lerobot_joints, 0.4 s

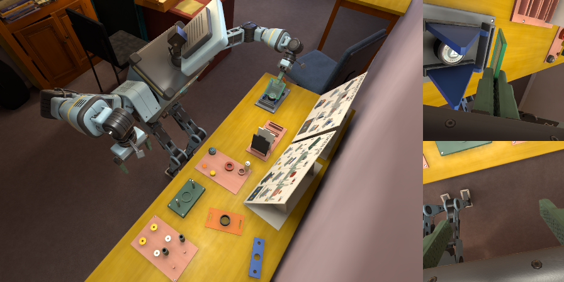R joints 55 129 -4 109 132 -98 13, 317 -466 333, 0 0 -100, 0 -100 0, 110. L joints 104 75 -66 87 127 -88 12, 491 402 136, 0 -68 -73, -1 -73 68, 3. Torso joints 342. Base. Camera 811 -670 1112, -34 45 -83, 81 58 -1
{"right_j1.pos": 55.2, "right_j2.pos": 129.1, "right_j3.pos": -3.7, "right_j4.pos": 109.3, "right_j5.pos": 132.1, "right_j6.pos": -98.2, "right_j7.pos": 12.8, "right_grip.pos": 100, "left_j1.pos": 104.2, "left_j2.pos": 75.3, "left_j3.pos": -65.6, "left_j4.pos": 86.5, "left_j5.pos": 127.2, "left_j6.pos": -88.4, "left_j7.pos": 11.8, "left_grip.pos": 3, "t1.pos": 342.5, "forward.pos": 0.0, "left.pos": 0.0, "turn_left.pos": 0.0}

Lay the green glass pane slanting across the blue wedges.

{"right_j1.pos": 55.2, "right_j2.pos": 129.2, "right_j3.pos": -3.7, "right_j4.pos": 109.3, "right_j5.pos": 132.1, "right_j6.pos": -98.2, "right_j7.pos": 12.8, "right_grip.pos": 100, "left_j1.pos": 101.2, "left_j2.pos": 76.7, "left_j3.pos": -65.9, "left_j4.pos": 84.9, "left_j5.pos": 129.4, "left_j6.pos": -87.7, "left_j7.pos": 7.5, "left_grip.pos": 0, "t1.pos": 342.5, "forward.pos": -0.1, "left.pos": 0.0, "turn_left.pos": 0.0}
